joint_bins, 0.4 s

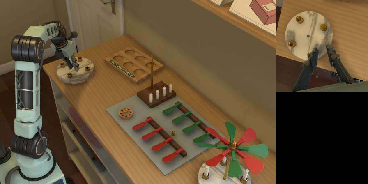R joints -36 17 17 99 -16 49 31, 402 400 963, 26 15 -95, 49 -87 0, 28. Torso joints 242. Base. Camera -91 -937 2019, 41 62 -67, 83 -56 -2

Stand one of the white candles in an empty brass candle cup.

166 107 122 143 151 121 73 52 128 128 128 128
